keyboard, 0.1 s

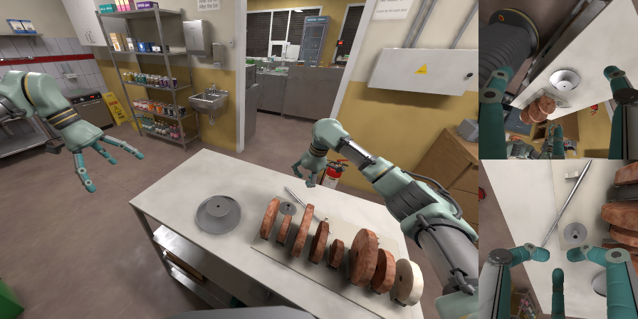R 272 471 529, 0 99 15, -90 6 -42, 29, tips 0 -22 133, 20 11 132, -19 11 132. L -375 317 412, 37 93 1, -63 25 73, 142, tips 0 82 147, 71 -41 147, -71 -41 147. Base. Camera 649, 0 57 82, 100 0 0

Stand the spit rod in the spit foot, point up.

R> d4 f15 k2 x1
